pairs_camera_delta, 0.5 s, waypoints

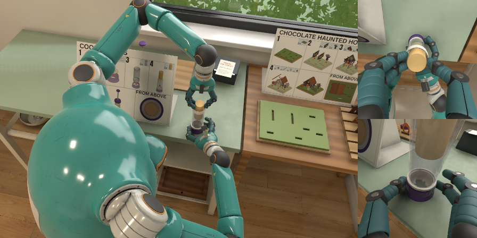R 72 32 1167, -31 -50 81, 92 -37 13, 57, tips 0 -28 147, 12 54 146, -12 40 147. L 82 -57 1073, -2 63 78, 99 13 -8, 31, tips 0 24 145, 12 -24 146, -12 -23 146. Base. Camera 954, 3 -63 -78

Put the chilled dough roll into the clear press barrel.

R: position x=+0 y=+0 z=+0 rotation rx=-0.4 ry=+0.1 rz=+0.1 grip=-15 thumb thumb_x=+0 thumb_y=+15 thumb_z=-4 index index_x=+0 index_y=+0 index_z=+0 middle middle_x=+0 middle_y=-23 middle_z=-4 | L: position x=+0 y=+0 z=-1 rotation rx=-0.3 ry=+0.1 rz=+0.1 grip=+7 thumb thumb_x=+0 thumb_y=+5 thumb_z=+0 index index_x=+0 index_y=-4 index_z=+0 middle middle_x=+0 middle_y=-4 middle_z=+0 | base forward=+0 left=+0 turn_left=+0.0
